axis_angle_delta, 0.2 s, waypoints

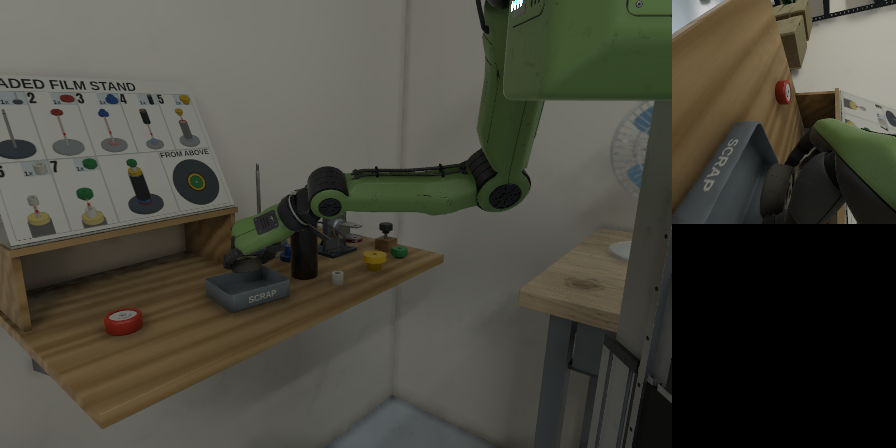R 473 -382 972, 36 -64 -68, 87 49 -1, 34, tips 15 13 124, 15 80 125, 7 45 63, -10 42 56. Base. Camera 288 453 1257, 2 -97 -25, -100 -2 0

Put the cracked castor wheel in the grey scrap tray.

position: -0.1 0.0 -0.2; rotation: -0.12 -0.25 0.96 0.2; gripper: 1.9; thumb: 0.1 1.5 -0.2; index: 0.1 -1.4 -0.2; ring: 0.0 0.0 0.0
base: 0.0 0.0 0.0
